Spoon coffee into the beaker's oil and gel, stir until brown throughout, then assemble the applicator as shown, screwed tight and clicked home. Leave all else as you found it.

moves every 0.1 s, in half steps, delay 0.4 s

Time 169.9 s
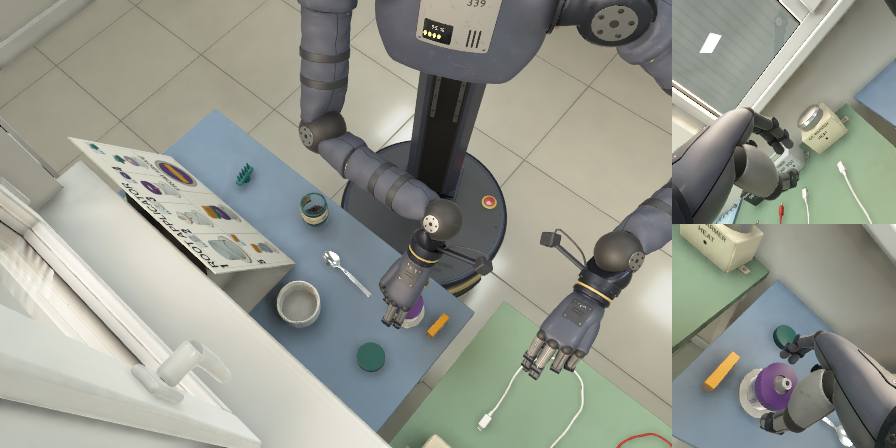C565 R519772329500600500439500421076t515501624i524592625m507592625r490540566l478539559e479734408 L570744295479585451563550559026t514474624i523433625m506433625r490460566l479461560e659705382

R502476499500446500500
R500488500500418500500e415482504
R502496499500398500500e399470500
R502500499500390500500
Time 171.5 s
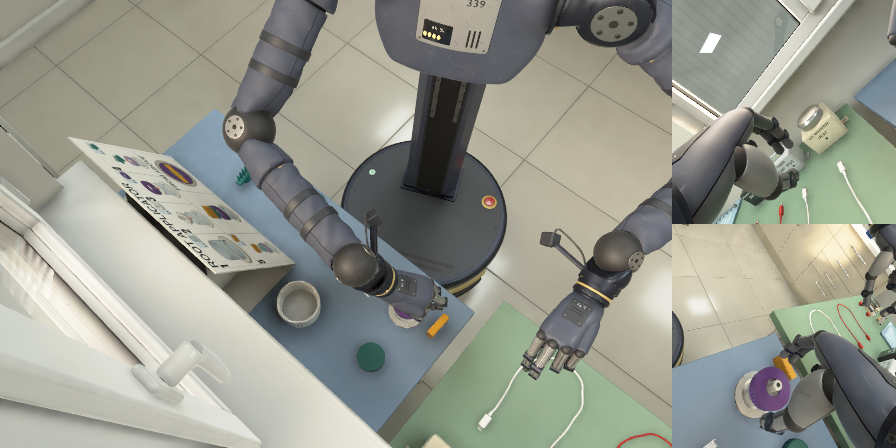C565 R520767330499600500599501485076t515501624i524592625m507592625r490540566l479539559e448709392 L570744295479585451563550559026t514474624i523433625m506433625r490460566l479461560e659706382

R499500503501468502500
R498500501501490502500
R498500501
hold
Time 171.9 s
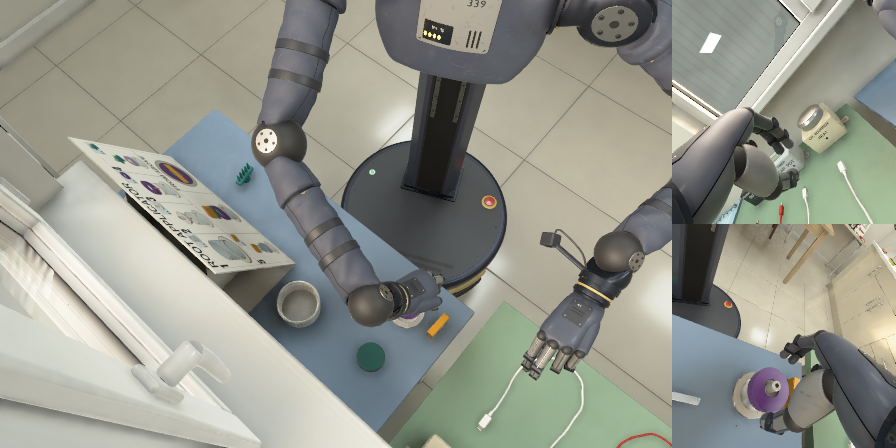C565 R521766330501600499581500558076t515501624i524592625m507592625r490540566l479539559e463703380 L571744295479585451563550559026t514474624i523433625m506433625r490460566l479461560e659706382

R500504500
R500518500
R500528500
R500526500
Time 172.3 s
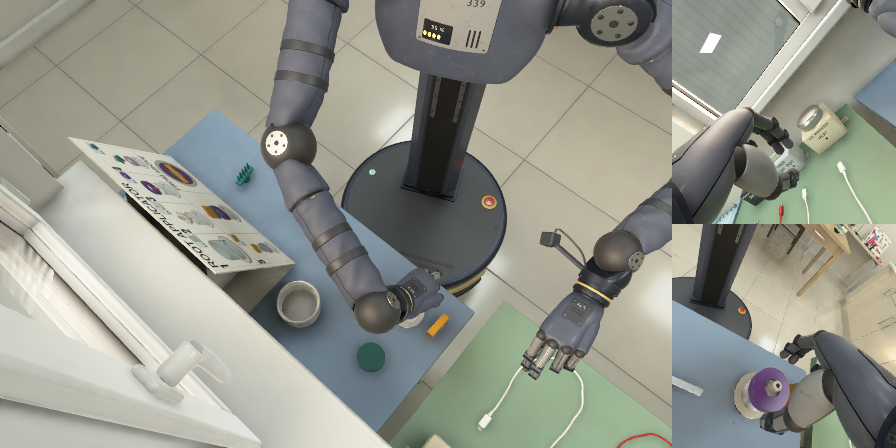C565 R520766330500600500576500565076t515501624i524592625m507592625r490540566l479539559e468702378 L570744295479585451563550559026t514474624i523433625m506433625r490460566l479461560e659706382

R500518500t500505500i500495500m500495500
hold
Rt500505500m500495500
R500500500t500505500i500495500m500495500
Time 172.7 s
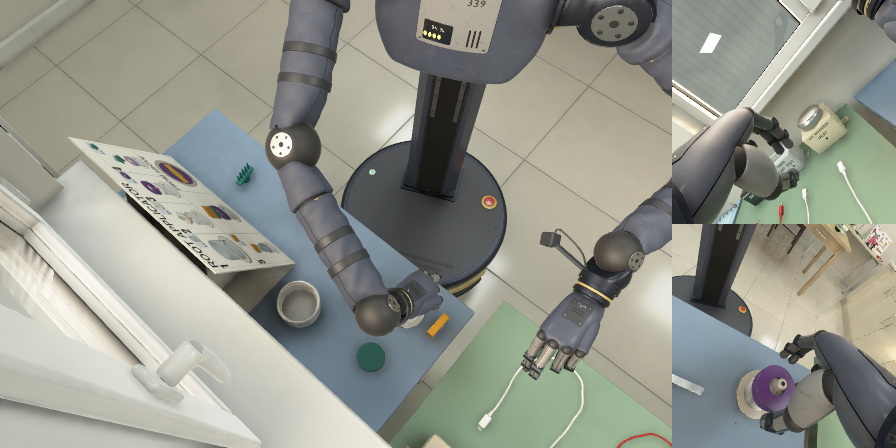C565 R520770330500600500576500565076t515501624i524592625m507592625r490540566l479539559e469703378 L570744295479585451563550559026t514474624i523433625m506433625r490460566l479461560e659706382

Rt500505500i500495500m500495500
Ri500495500m500495500
Rt500499500i500495500m500495500
Ri500495500m500495500
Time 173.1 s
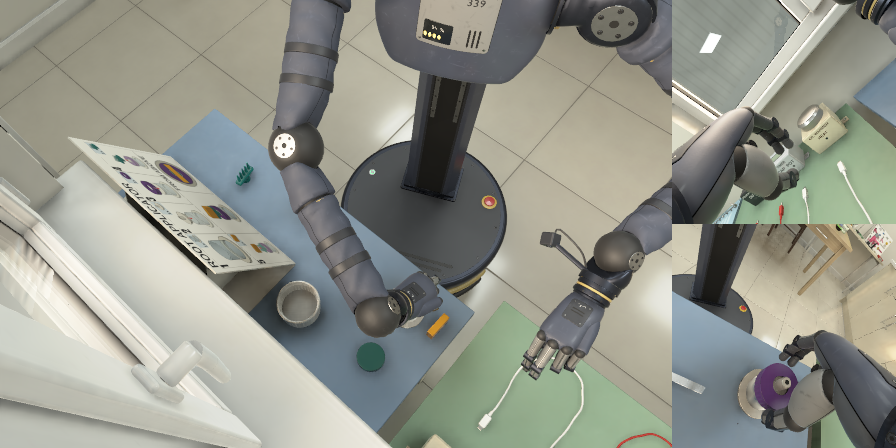C565 R521772330500600500576500565066t515506624i524587625m507587625r490540566l479539559e471704378 L570744295479585451563550559026t514474624i523433625m506433625r490460566l479461560e659706382

Ri500495500m500495500
Ri500495500m500495500
Ri500500499m500495500
Rt501513500i500495500m500495499r500500499
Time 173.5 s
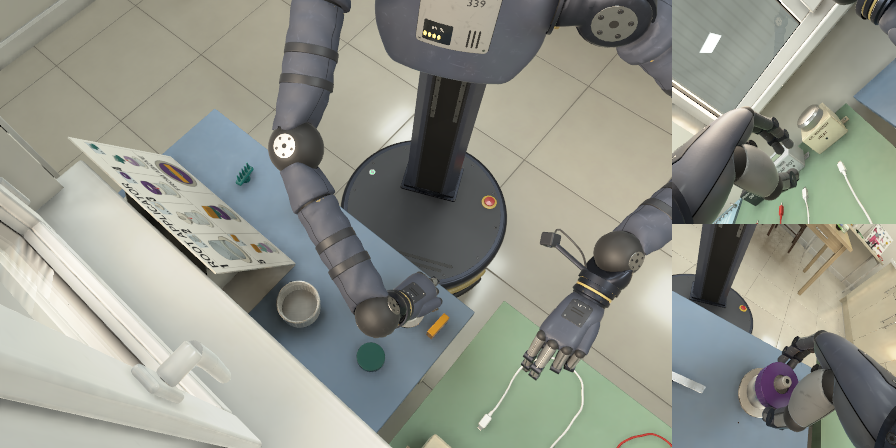C565 R521772330500600500576500565058t515508624i524580625m507581625r490540566l479539559e471704378 L570744295479585451563550559026t514474624i523433625m506433625r490460566l479461560e659706382

Rt502530496i499488498m499489496r500500497l500500498
Rt503544490i498480496m499482494l501500497
R500502500500504500500t503544489i498480495m499481493r500500497
R500506500500518500500t504545487i498477494m500478492r500500497l501501497
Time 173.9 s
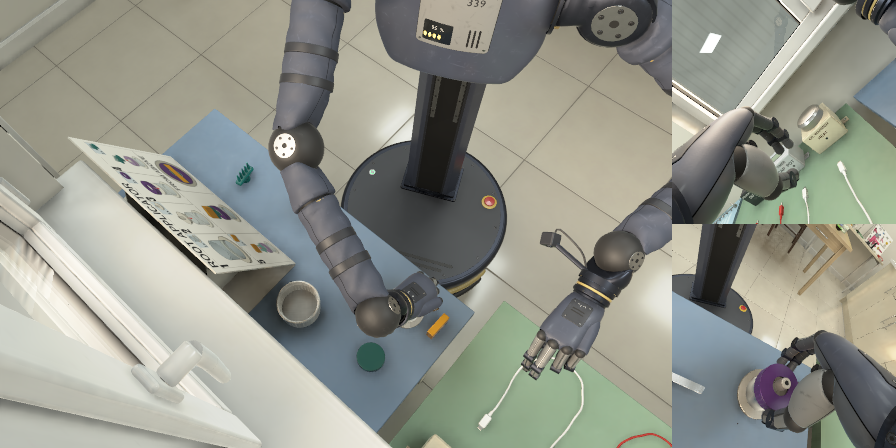C565 R521772330500600500576500565056t515506624i524577625m506576626r490540566l479539559e471704378 L570744295479585451563550559026t514474624i523433625m506433625r490460566l479461560e659706382

R500510500500534500500r500500497e466510516
R500516500500552500500r500500497l500500498
R500522500500558500500r500500497l500500498
R500524500500552500500
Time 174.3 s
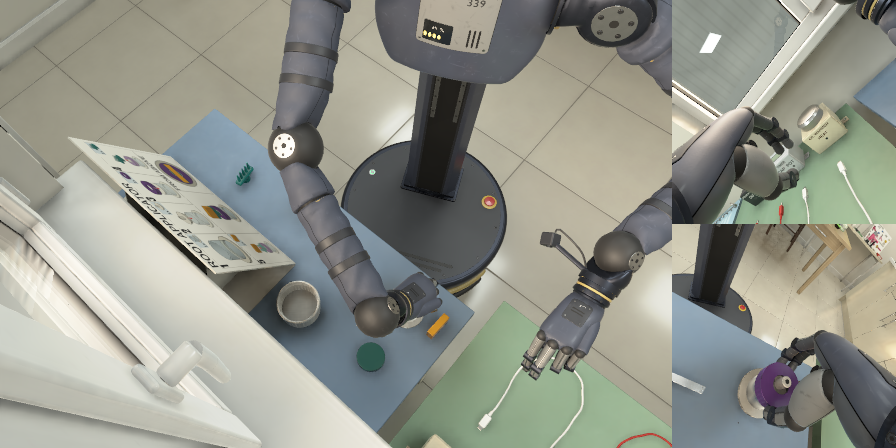C565 R521772330500600500578500563051t515510624i524576625m506576625r490540563l479539557e470704378 L570744295479585451563550559026t514474624i523433625m506433625r490460566l479461560e659706382

R497528499500544500500m498480494r500501497l500501498
R497532499502544499500
R497534499502546499500
R497538499500548500500r499501499l500501499e473518530
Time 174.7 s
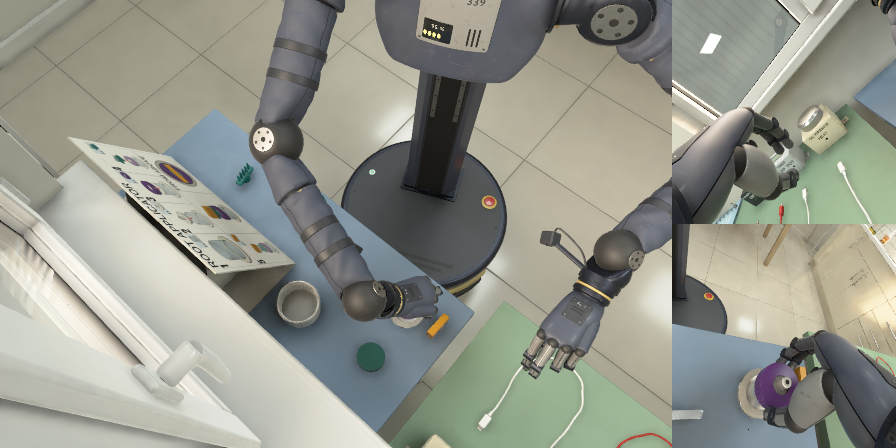C565 R521773330500600500595500532051t514509624i525575625m507575624r490540559l479540554e461707383 L570744295479584451563550559026t514474624i523433625m506433625r490460566l479461560e659705382

R496540500502548499500
R496542500502548499500
R496542500503548501500r500502499
R496540500503546501500
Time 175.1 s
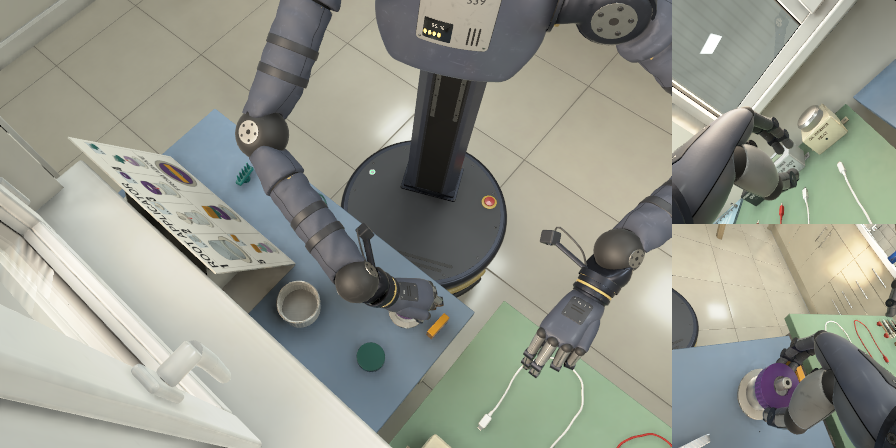C565 R521773329500600499600500499051t515508624i524574624m506573624r490541557l479541552e454710389 L570744296479584451563550559026t514474624i523433625m506433625r490460566l479461560e659706382

R496540501502546499500
R494540502502548499500
R494540502504548499500
R494540502504548500500
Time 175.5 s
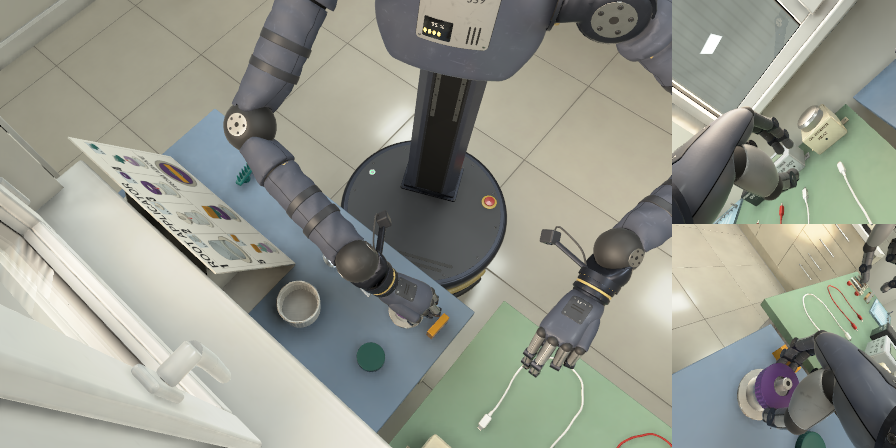C565 R521773329500600499594500465051t515508624i524574624m506573624r490543556l478542551e448711394 L570744296479584450563550559026t514474624i523433625m506433625r490460566l479461560e658705382

R494540502503548501500
R494540500503548501500
R492540501503548501500
R491540499503550501500
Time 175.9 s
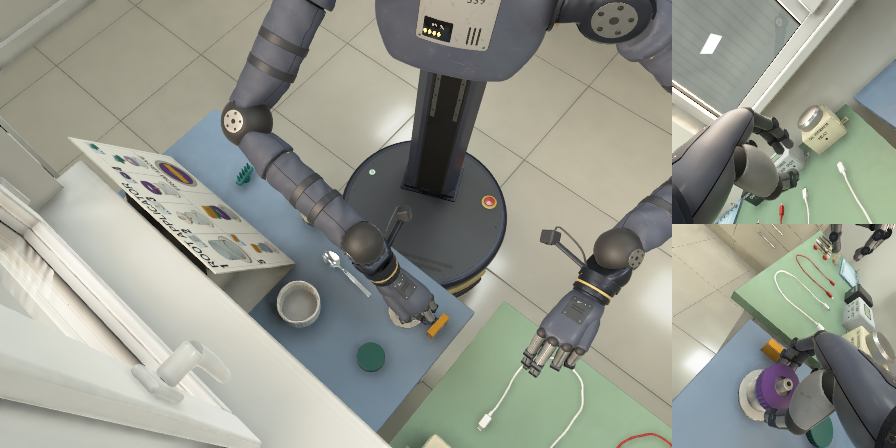C565 R521773329501600499576499435051t512508624i524573624m505573624r490543556l478542551e446714398 L570744296479584450563550559026t514474624i523433625m506433625r490460566l479461560e659705382

R491540499503552501500t512546489i497482496
R489538500503552501500e532538526
R487538499504552500500
R485538500504552500500
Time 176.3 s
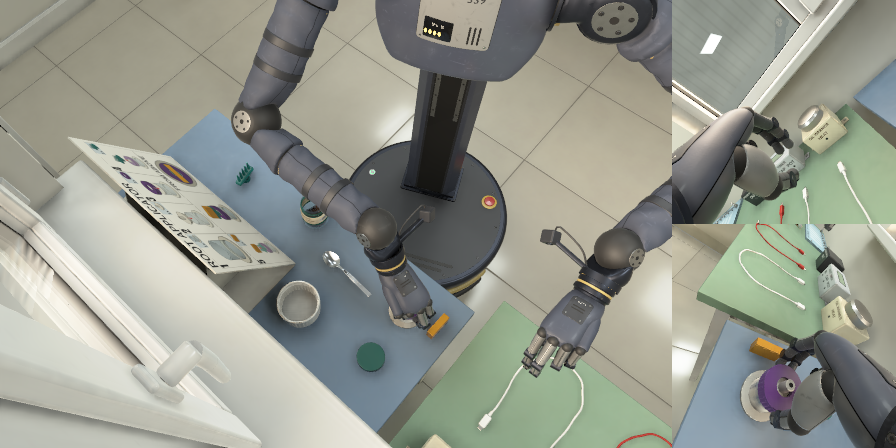C565 R521773329500600498551498414050t504509623i525572624m506574624r490543556l478542551e449720403 L571744296479584450563550559026t514474624i523433625m506433625r490460566l479461560e659705382

R484538502505546502500
R484538504505530502500
R487538505
Rt521544491
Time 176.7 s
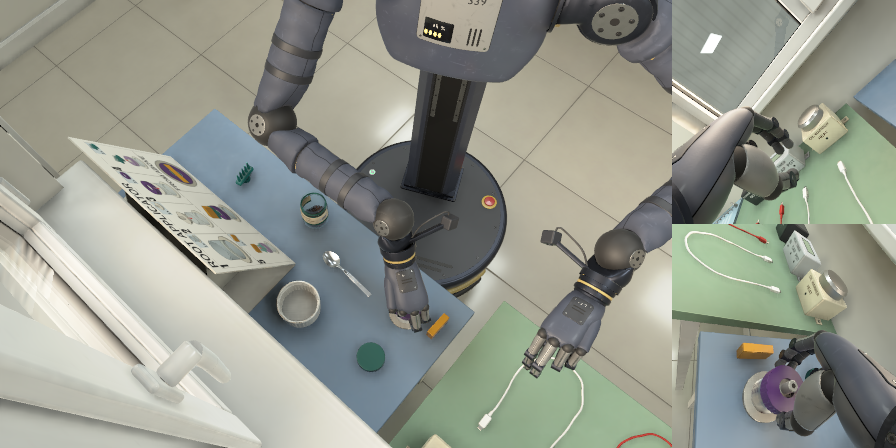C565 R522773328501600498519498402048t497510621i525570624m507575624r490543556l478542551e455727407 L571744295479584451563550559026t514474624i523433625m506433625r490460566l479461560e659706382

hold
hold
hold
R485526506506486504500
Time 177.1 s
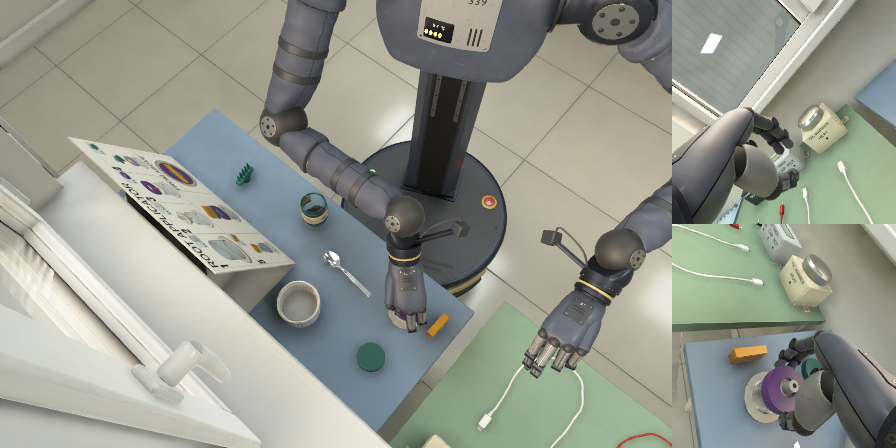C565 R522774328501600497504497400047t495511621i526570624m507576624r490543556l478542551e460730409 L571744295479584451563550559026t514474624i523433625m506433625r490460566l479461560e659705382

R485514506506466504500
R487502505505464502500
R491494504504474500500t512534495i497486497m499483496
R495494504503486501500t499512499i499494499m500494499
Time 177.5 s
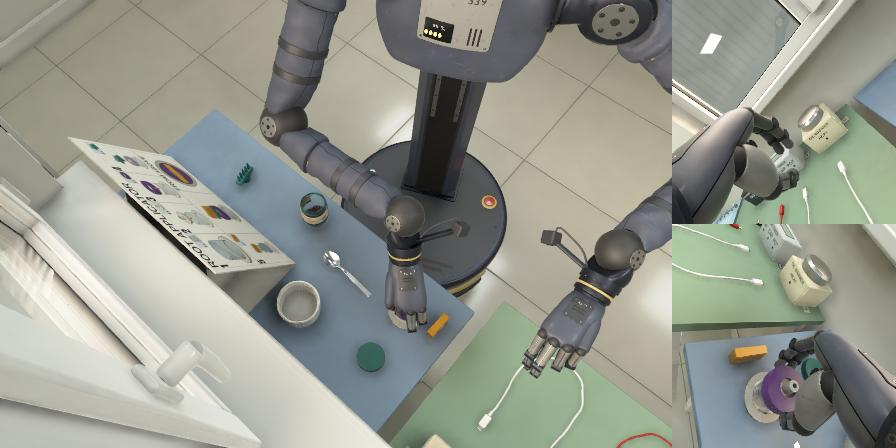C565 R522774328501600497505497400047t495511621i526570624m507576624r490543556l478542551e460730409 L571744295479584451563550559026t514474624i523433625m506433625r490460566l479461560e659705382

R499496503t493500498i501498499m501500499
Rt494499498i501500499m501502499
Rt497498499i500502500m500503500
Rt499497499i500504500m500504500
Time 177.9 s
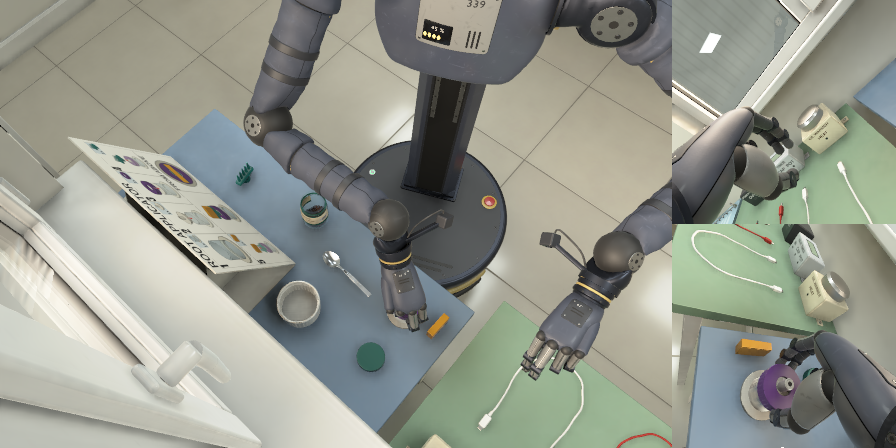C565 R520772329500600499528499404051t506510623i525574625m506576625r490543556l478542551e454726407 L570744295479585451563550559026t514474624i523433625m506433625r490460566l479461560e659706382

Rt508492501i499514500m500512500r500498504l500499501
Rt514490502i499517500m500513500r500499503l501498505
Rt513495502r500498507l500499504
Rt508500502i499506500r500500504l500499503
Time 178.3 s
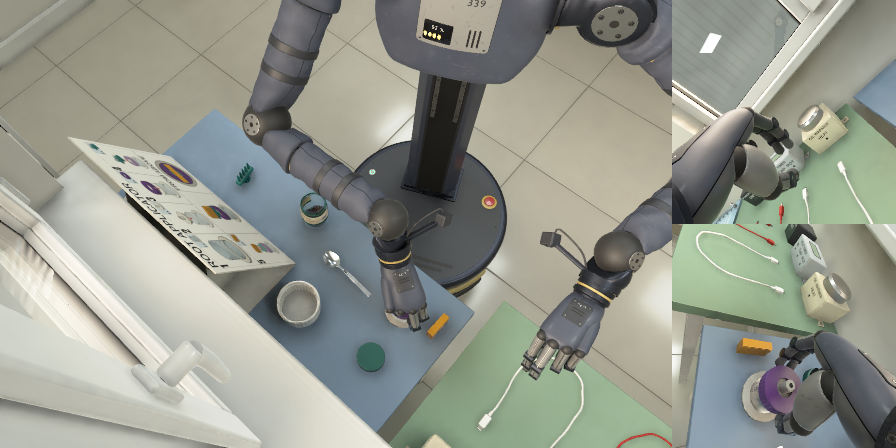C565 R520772329500600500529500404055t499507621i526575625m507579625r490543556l478542551e453725407 L570744295479585451563550559026t514474624i523433625m506433625r490460566l479461560e659705382

Rt504503501r500500504l500500502
Rr500500502
Rr500500502l500500502
hold
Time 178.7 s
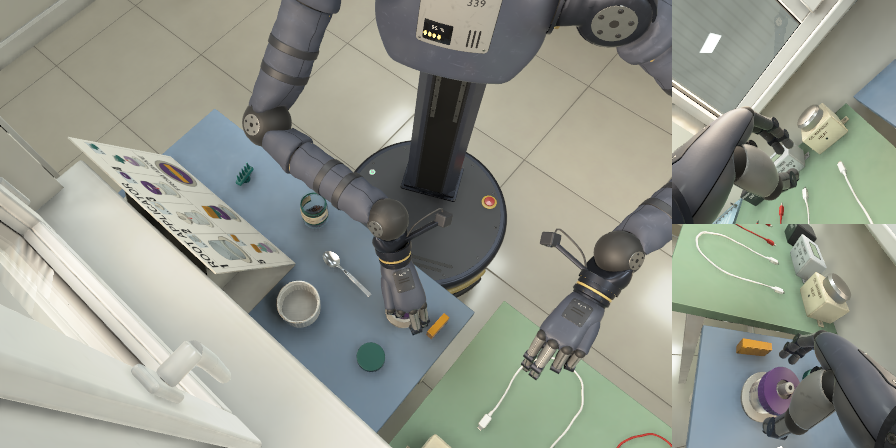C565 R520772329500600500529500404079t512498623i525592625m507592625r490541561l478540555e453725407 L570744295479585451563550559026t514474624i523433625m506433625r490460566l479461560e659705382

Ri499500500r500500502l500500502
Rr500499501
Rr500499501l501500501
hold
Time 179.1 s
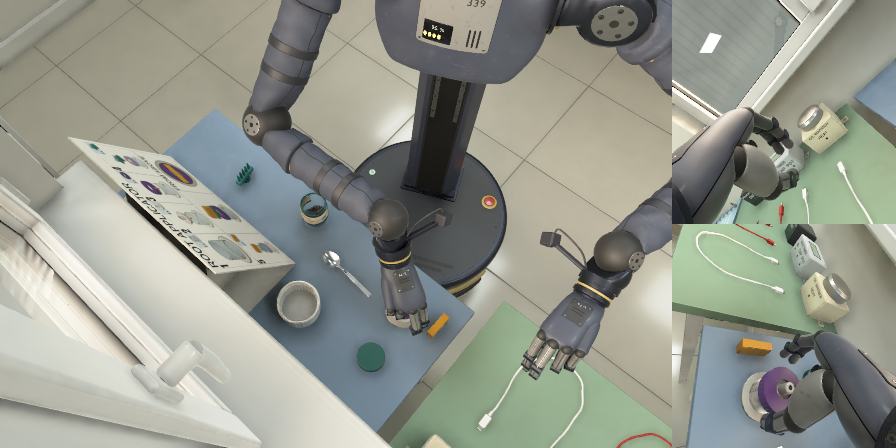C565 R520772329500600500529500404077t515501624i524592625m507592625r490541564l478540557e453725407 L570744295479585451563550559026t514474624i523433625m506433625r490460566l479461560e659705382

Rl501499501
hold
hold
hold
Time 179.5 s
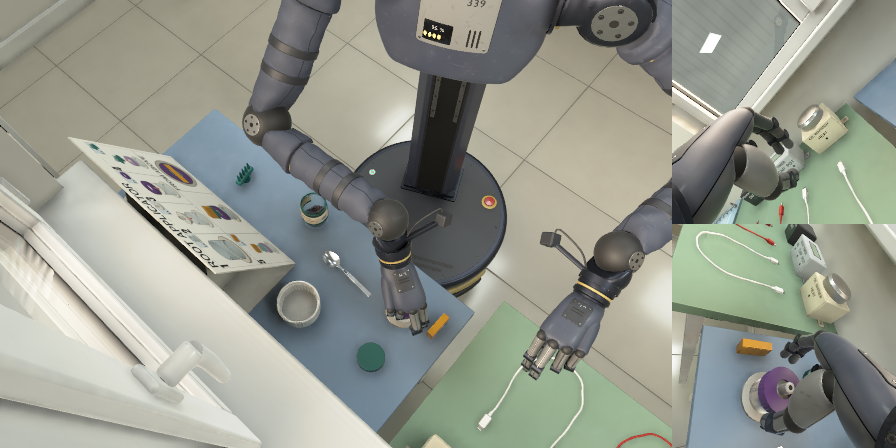C565 R520772329500600500529500404077t515501624i524592625m507592625r490540566l478540559e453725407 L570744295479585451563550559026t514474624i523433625m506433625r490460566l479461560e659705382

hold
hold
hold
hold
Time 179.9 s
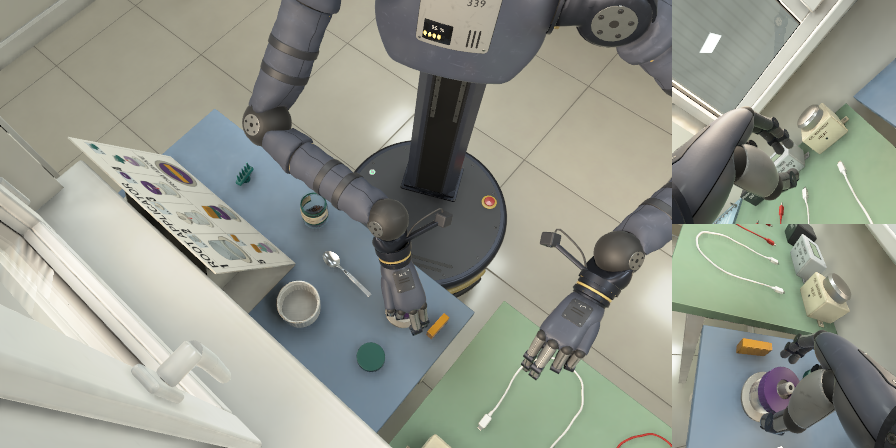C565 R520772329500600500529500404077t515501624i523592625m507592625r490540566l479539560e453725407 L570744295479585451563550559026t514474624i523433625m506433625r490460566l479461560e659705382

hold
R500472500
R498442501500498500500t500504500i500496500m500496500e483480485
R487428512500494500500t501508501i500495501l500500499e469472487
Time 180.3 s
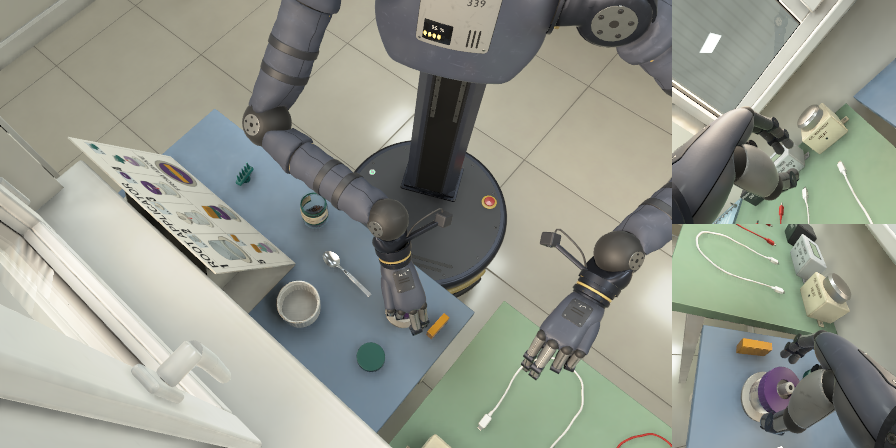C565 R520772329500600500529500404077t515501624i523592625m507592625r490540566l479539560e453725407 L570744295479585451563550559026t514474624i523433625m506433625r490460566l479461560e659705382

R472432526502490499500t500504500l500501500
R441452552502484499500t500505500i500495500m500495500
R415472573500478500500t500509500i500494500m500495500r500500499l500500499
R403488586500476500500t500502500i500499500m500497500r500500501l500499500
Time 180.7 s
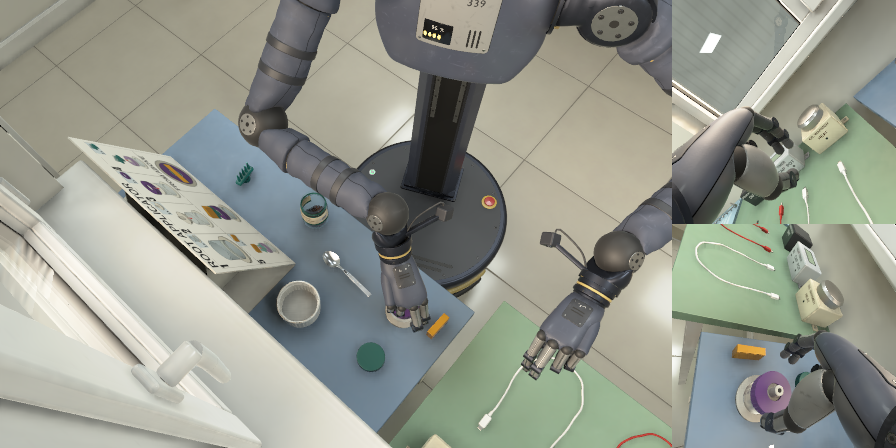C565 R520764329500600499530499405073t515503624i523590625m507591625r490540566l479539560e452724405 L570744295479585451563550559026t514474624i523433625m506433625r490460566l479461560e659705382

R402492589502478499500t500504500i500495500m500495500
R402496589502480499500t500503500i500495500m500495500r500500501l500500501
R402498589502480499500i500496500m500495500
R402500589502480499500t500504500i500495500m500495500
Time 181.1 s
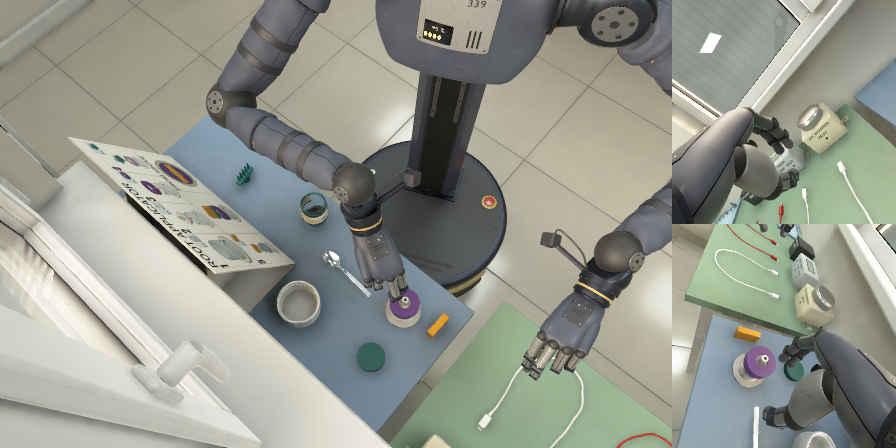C565 R506755341500600499542499409058t515511625i523584625m507585625r490540565l479539559e437717413 L570744295479585451563550559026t514474624i523433625m506433625r490460566l479461560e659706382

R401500587500480500500t500504500i500495500m500495500
R403504586500480500500t500504500i500495500m500495500
R403506586502480499500t500504500i500495500m500495500
R403506586502480499500t500504500m500496500
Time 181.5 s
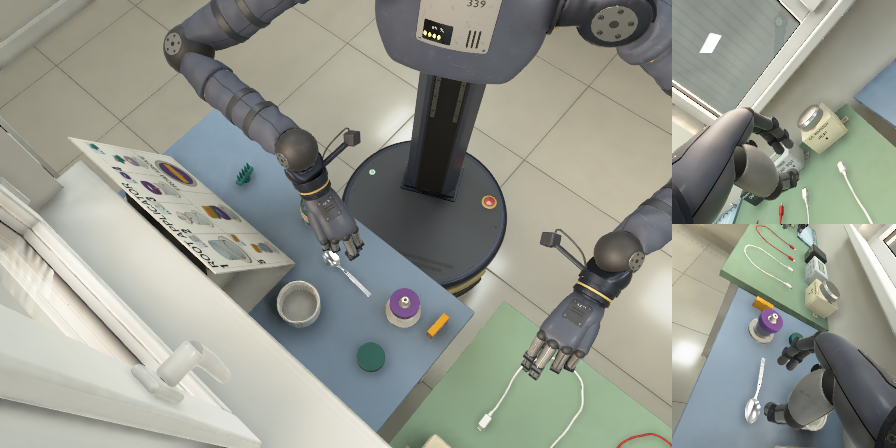C565 R485754360500600500556500417051t515514625i523580626m507580625r490540567l478539560e418705435 L570744295479584451563550559026t514474624i523433625m506433625r490460566l479461560e659706382

R403508585500482500500t500506499i500496499m500497499r500500499l501500499
R403514586500480500500t501516497i499492499m499492498r500500497l501500497
R405518586503480501500t500503500i500498500m500498500r500500499l501500500
R406524583502478499500t501508498i500495499m500495499r500500498l500500499
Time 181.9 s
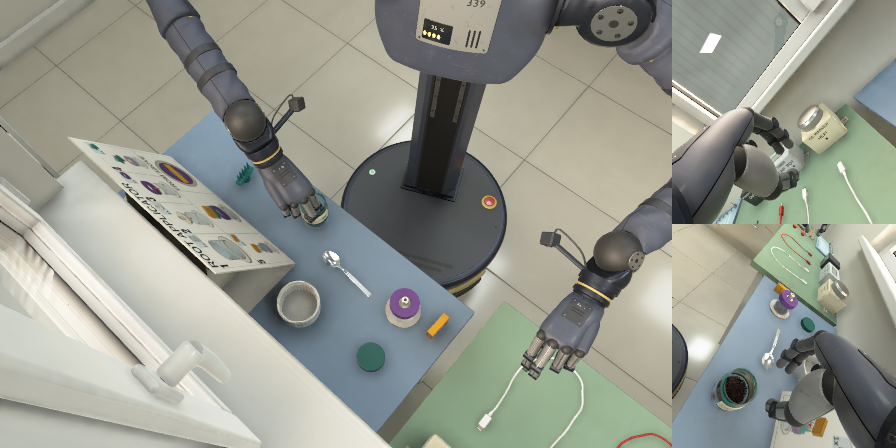C565 R467754377500600500566499425041t515518625i523574626m507574625r490540567l478539560e409683458 L570744295479584451563550559026t514474624i523433625m506433625r490460566l479461560e659706382

R411532579500478500500t499493501i501504500m500504501r500500502l500500502
R432540562500480500500m500503501r500500501l500500501
R456544541500482500500i500504501
R478530520t500497501
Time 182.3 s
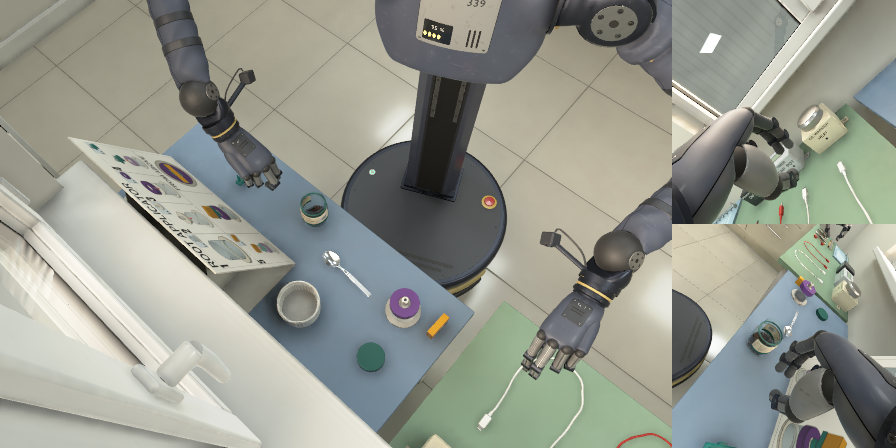C565 R444758398500600500577500436025t516528623i523568625m506568624r490540565l479539559e409663472 L570744295479584451563550559026t514474624i523433625m506433625r490460566l479461560e659706382

R493512505
hold
hold
R500520500
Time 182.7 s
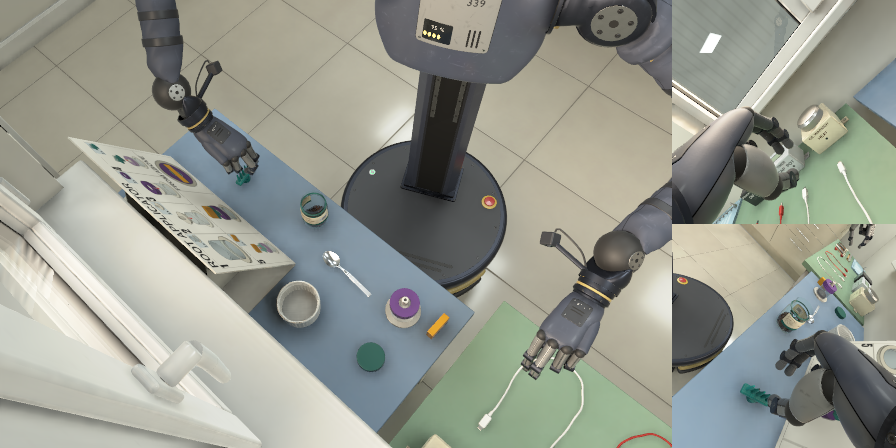C565 R431766410500600500585500447033t515523624i524571625m506571625r490540566l479539560e410660474 L570744295479585451563550559026t514474624i523433625m506433625r490460566l479461560e659706382

R500542500
R500552500
R500548500
R500544500
